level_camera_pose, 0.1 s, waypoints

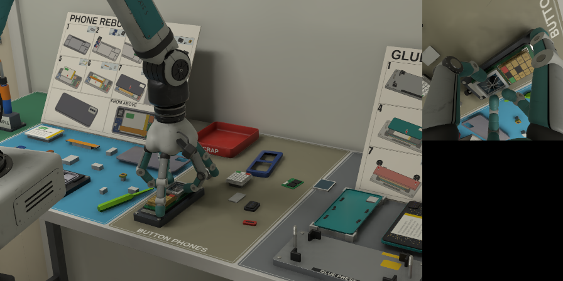R -97 615 1225, 0 100 0, -85 0 53, 37, tips 0 -29 133, 93 -30 143, 13 22 132, -13 22 133, -96 -31 142. Base. Camera 644, -2 39 92, 100 4 0
R476654556500600500415500553037t500500500i500500500m500500500r500500500l500500500 B500500500

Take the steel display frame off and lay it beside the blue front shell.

R476652556500600500416500554021t500513492i498501501m498487492r504487491
